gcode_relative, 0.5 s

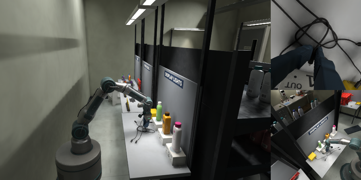R 533 -252 41, 10 16 -98, 53 83 19, 9. Base. Camera -543 -1043 776, 73 62 -29, 65 -76 2

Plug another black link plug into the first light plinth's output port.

G91 G1 X17.3 Y-29.1 Z-5.8 A-0.6 B0.2 C-6.9 S0.0
